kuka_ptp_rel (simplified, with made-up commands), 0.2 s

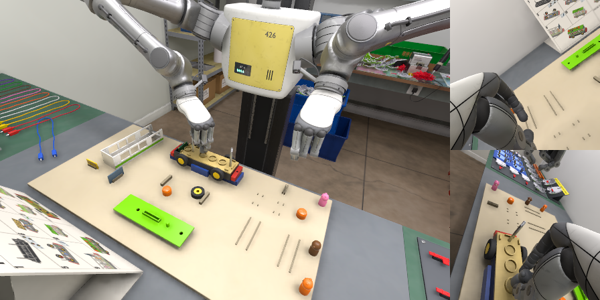R joints 102 53 -105 124 -118 28 -132, 452 -13 92, 2 5 -100, 45 89 5, 7, tips 16 34 134, 17 64 136, 7 48 68, -11 46 61. L joints 118 87 -114 135 -112 57 -101, 474 256 185, 0 0 -100, -100 1 0, 5, tips 17 -36 123, 19 -66 124, 6 -47 79, -11 -44 71. Torso joints 650. Base. Camera 943 293 505, -73 -35 -59, -47 88 6

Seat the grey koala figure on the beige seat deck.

R: PTP_REL {A1 -0.83, A2 -0.14, A3 -0.17, A4 -0.41, A5 -0.43, A6 -0.85, A7 -0.43}
R: GRIP(0.0)
L: GRIP(4.8)
